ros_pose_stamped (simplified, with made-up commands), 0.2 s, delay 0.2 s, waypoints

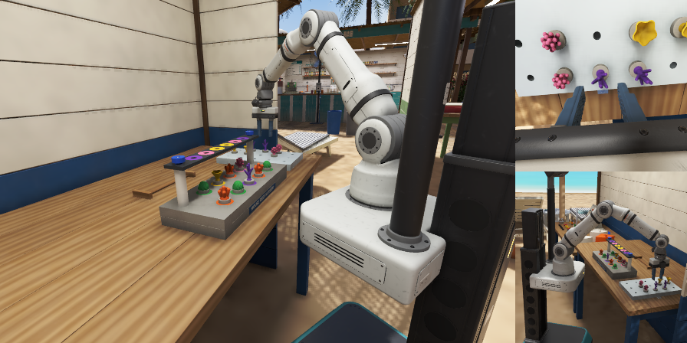R 671 -97 112, 0 0 -100, 87 50 0, 42. Base. Camera -263 633 314, 77 -56 -31, -59 -80 -2
pose: {position: {x: 0.6711, y: -0.0969, z: 0.1123}, orientation: {x: 0.502, y: 0.865, z: 0.002, w: 0.001}}
gripper: {position: 0.0418}
base: {forward: 0.0000, left: 0.0000, turn_left: 0.000}

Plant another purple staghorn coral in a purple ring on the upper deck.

pose: {position: {x: 0.6711, y: -0.0969, z: 0.0573}, orientation: {x: 0.502, y: 0.865, z: 0.002, w: 0.001}}
base: {forward: -0.0008, left: 0.0000, turn_left: 0.000}
